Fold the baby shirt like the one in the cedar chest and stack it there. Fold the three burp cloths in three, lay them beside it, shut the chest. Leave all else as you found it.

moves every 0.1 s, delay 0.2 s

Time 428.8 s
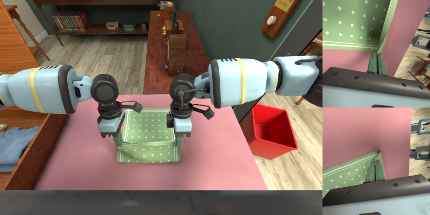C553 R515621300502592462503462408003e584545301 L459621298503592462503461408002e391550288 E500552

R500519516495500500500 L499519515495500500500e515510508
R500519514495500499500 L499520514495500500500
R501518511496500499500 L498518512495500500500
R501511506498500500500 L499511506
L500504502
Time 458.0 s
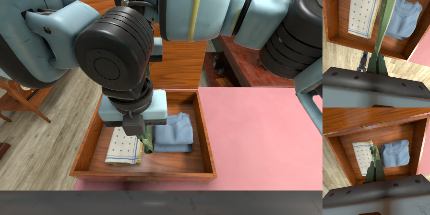C553 R486578338500600500600500506004e553525300 L487578287500600500600500506004e411511290 E500552

B497533501
B497532501
B497530501
B497529501
B497528501
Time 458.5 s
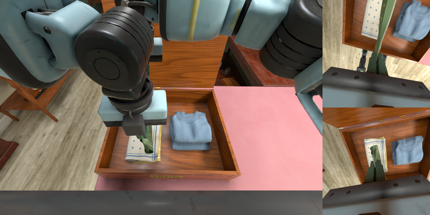C553 R486578338500600500600500506004e553525300 L487578287500600500600500505004e411511290 E500552

B497526500
B497525500
B497524501
B498522501
B498520501
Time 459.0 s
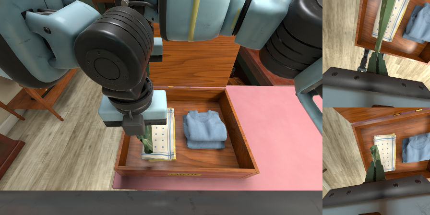C553 R486578338500600500600500506004e553525300 L487578287500600500600500506004e411511290 E500552

B498519501
B498517501
B498516500
B499514500
B499512500
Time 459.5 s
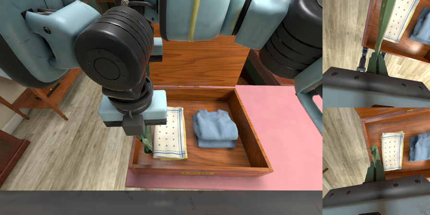C553 R486578338500600500600500506004e554525301 L487578287500600500600500506004e412511290 E500552

B499510500
B499509500
B499507501
B499505501
B500504500
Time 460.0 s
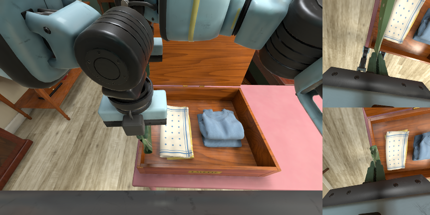C553 R486578338500600500600500506004e553525300 L487578287500600500600500506004e411511290 E500552

hold
hold
hold
hold
hold
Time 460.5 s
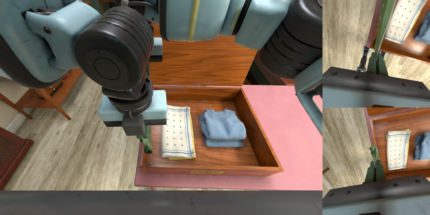C553 R486578338500600500600500506004e553525300 L487578287500600500600500506004e411511290 E500552

hold
R500500500 L500500500
hold
L500500500500500500500
hold
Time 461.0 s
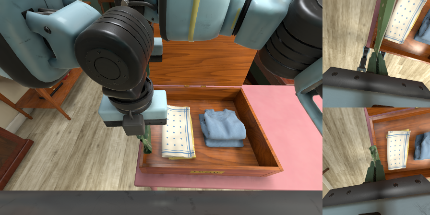C553 R486578338500600500600500506004e553525300 L487578287500600500600500505004e411511290 E500552

hold
hold
hold
hold
hold
hold
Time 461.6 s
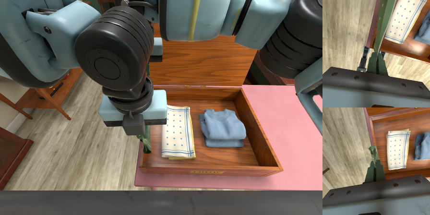C553 R486578338500600500600500506004e553525300 L487578287500600500600500506004e411511290 E500552

R506508504 L505508503500501500500
R513517508500501500500 L510517507500502500500
R517523511500502500500 L514523509
R518524511500502500500 L515523510500502500500
R518524511500502500500 L514524509500502500500
R518523511501503500500 L514523509500502500500
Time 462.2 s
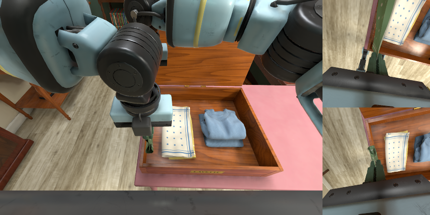C553 R491585341500600500600500504004e558530302 L491586290500600500600500503004e417516294 E500552

R517522510501503500500 L514522509499502500500
R515521509500502500500 L513521507499502500500
R510520506 L508520504e511508504
R505519503 L504519501
R503518501501500501500 L503519499
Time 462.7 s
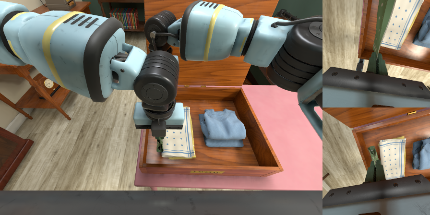C553 R500598346500600500600500500004e563536303 L498598295499600499600501500004e424523298 E500552

R504518500501500502500 L505519499500501501500
R509519501500500503500 L509520499500500502500
R513520501500500503500 L513520499500500503500
R514519501500500504500e518508498 L515519499500500504500
R515518500500500504500 L516519498500500504500
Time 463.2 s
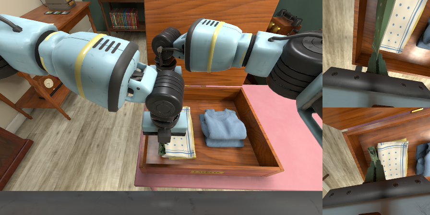C553 R504608346497600500600503499004e569542303 L501608295497600500600503499004e432528300 E500552

R516517501501500505500 L517518498500500504500
R517517501501500505500 L517518498500500505500
R517514501500500505500 L518516499500500505500
R517513501500500506500 L518514498499500505500
R517512501500500506500 L518512498499500506500
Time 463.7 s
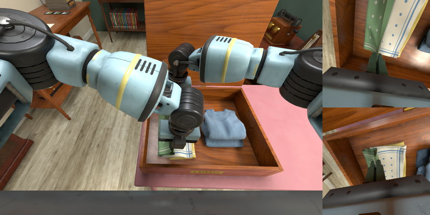C553 R511617346490600500600510500004e578546302 L509617295490599500599510499004e444533301 E500552

R517509501501500507500 L518511498500500506500
R516507501501500507500 L517509498500500506500
R515506502501500506500 L515507498500500506500
R509503502500500504500 L510504498
L504501498499500501500
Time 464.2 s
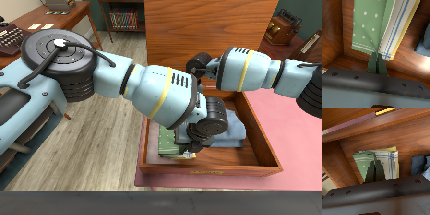C553 R521624346479598500598521500004e590552299 L518623295479598500598521499004e459539299 E500552

hold
L500500498
hold
L500500498
hold
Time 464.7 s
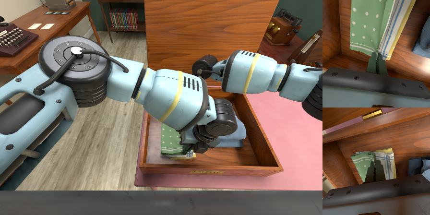C553 R523625346476597499597524500004e593553297 L521624295476597500597524499004e463541298 E500552

hold
hold
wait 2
R503499501501500497517 L504500498500500497516
R507499501501500494533 L508501498500500494532e497499501
R510499501500500491500 L511500499500500491500e494499502
